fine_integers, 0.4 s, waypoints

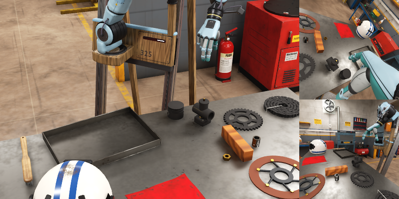R 307 484 282, 0 0 -100, 100 0 0, 96, tips 15 -12 123, 24 105 124, 6 106 125, -10 40 68, -22 38 65. Camera 1825 953 998, -77 -38 -52, -44 90 -1
30706,48386,28238,-22223,-22202,-5,9600,1505,-1226,12299,2359,10537,12435,602,10630,12534,-1030,4015,6779,-2180,3836,6456

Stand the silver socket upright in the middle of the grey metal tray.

31606,49877,27282,-21716,-22695,6,8743,1506,-347,12409,2358,9359,12530,603,9749,12533,-1025,4007,6560,-2094,3943,5917
